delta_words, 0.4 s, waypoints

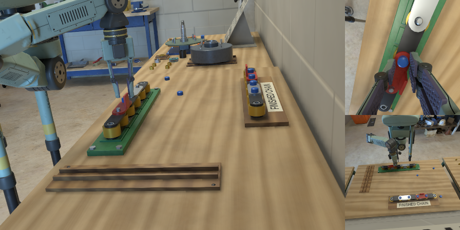R -166 283 1045, 0 100 0, 98 0 21, 25. Base. Camera 380, -3 33 94, 100 9 0

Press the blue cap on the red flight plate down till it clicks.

R right 0 close 25
